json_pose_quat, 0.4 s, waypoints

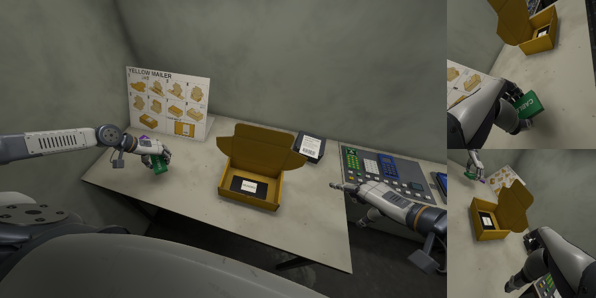R 399 -252 1051, 18 18 -97, 68 68 26, 72, tips 15 -12 123, 15 105 124, 7 44 74, -10 40 66, -22 39 59. L 408 390 941, 0 0 -100, -66 75 0, 46, tips 15 -14 124, 21 -75 126, 4 -74 126, -13 -74 122, -28 -71 109. Head 18 52. Camera 121 23 1532, 58 19 -79, 31 -95 0
{"right": {"position": [0.399, -0.252, 1.051], "rotation": [0.049, 0.380, 0.916, 0.120], "gripper": 0.072, "thumb": [0.015, -0.012, 0.123], "index": [0.015, 0.105, 0.124], "middle": [0.007, 0.044, 0.074], "ring": [-0.010, 0.040, 0.066], "little": [-0.022, 0.039, 0.059]}, "left": {"position": [0.408, 0.390, 0.941], "rotation": [0.000, -0.352, 0.936, 0.000], "gripper": 0.046, "thumb": [0.015, -0.014, 0.124], "index": [0.021, -0.075, 0.126], "middle": [0.004, -0.074, 0.126], "ring": [-0.013, -0.074, 0.122], "little": [-0.028, -0.071, 0.109]}, "head": [0.315, 0.909]}

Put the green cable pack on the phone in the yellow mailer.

{"right": {"position": [0.400, -0.252, 1.051], "gripper": 0.071, "thumb": [0.016, -0.011, 0.123], "ring": [-0.010, 0.041, 0.066], "little": [-0.021, 0.039, 0.059]}, "left": {"position": [0.422, 0.280, 0.983], "rotation": [-0.003, -0.545, 0.839, 0.004], "gripper": 0.031, "thumb": [0.013, -0.024, 0.123], "index": [0.021, -0.072, 0.125], "middle": [0.004, -0.071, 0.125], "ring": [-0.013, -0.072, 0.122]}}
